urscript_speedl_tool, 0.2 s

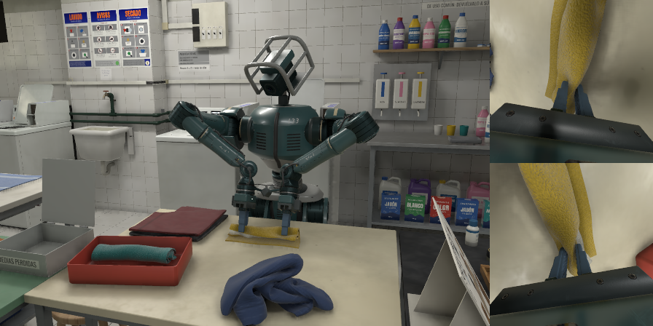R -17 549 1416, -10 95 -31, -30 -32 -90, 17. L 129 552 1384, -13 90 -41, 27 43 86, 14. Base. Camera 1397, 0 22 98, 100 2 0

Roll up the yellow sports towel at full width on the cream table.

speedl(in_tool([0.002, 0.000, 0.001, -0.01, 0.01, 0.00]), a=5) # right
rq_move(236) # right
speedl(in_tool([0.000, 0.000, 0.000, 0.00, 0.00, 0.00]), a=5) # left
rq_move(236) # left
set_base([0.000, 0.000, 0.00])
